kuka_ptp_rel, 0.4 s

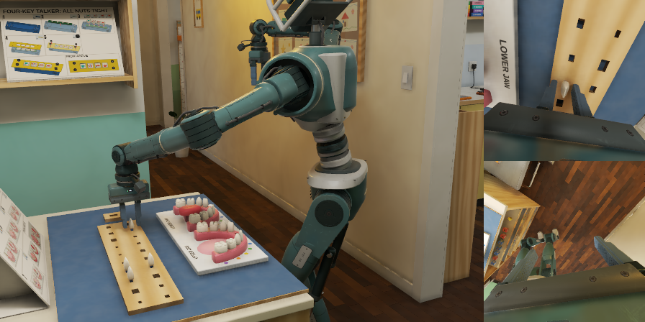R joints -5 116 23 119 -60 92 -144, 335 -345 1165, 0 0 -100, 0 -100 0, 110. L joints 60 60 -79 78 -101 71 -28, 477 412 825, 1 -1 -100, 73 69 -1, 29. Torso joints 440. Base. Camera -327 1579 1371, 35 -90 -26, -93 -36 -2

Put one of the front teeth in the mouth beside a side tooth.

L: PTP_REL {A1 -0.13, A2 -0.28, A3 -0.05, A4 -0.46, A5 -0.02, A6 -0.21, A7 -0.17}
